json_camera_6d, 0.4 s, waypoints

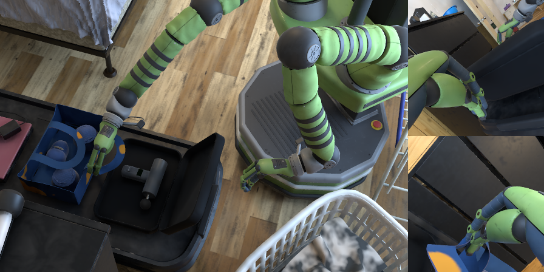R -343 107 1638, -39 85 36, -17 32 -93, 0, tips 15 34 146, 24 44 145, 6 43 144. L 131 151 1570, -55 60 58, 82 26 51, 0, tips 15 -34 146, 23 -45 144, 6 -44 144. Camera 2019, 5 -53 -84
{"right": {"position": [-0.343, 0.107, 1.638], "rotation": [0.904, 0.427, -0.019, -0.169, 0.319, -0.933], "gripper": 0.000, "thumb": [0.015, 0.034, 0.146], "index": [0.024, 0.044, 0.145], "middle": [0.006, 0.043, 0.144]}, "left": {"position": [0.131, 0.151, 1.570], "rotation": [-0.155, -0.755, 0.637, 0.822, 0.258, 0.507], "gripper": 0.000, "thumb": [0.015, -0.034, 0.146], "index": [0.023, -0.045, 0.144], "middle": [0.006, -0.044, 0.144]}}

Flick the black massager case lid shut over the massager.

{"right": {"position": [-0.388, 0.089, 1.635], "rotation": [0.906, 0.424, -0.020, -0.171, 0.321, -0.932], "gripper": 0.000, "thumb": [0.018, 0.073, 0.138], "index": [0.016, 0.021, 0.131], "middle": [0.005, 0.031, 0.138]}, "left": {"position": [0.131, 0.151, 1.570], "rotation": [-0.155, -0.755, 0.637, 0.823, 0.258, 0.507], "gripper": 0.000, "thumb": [0.015, -0.037, 0.146], "index": [0.022, -0.042, 0.142], "middle": [0.006, -0.043, 0.143]}}
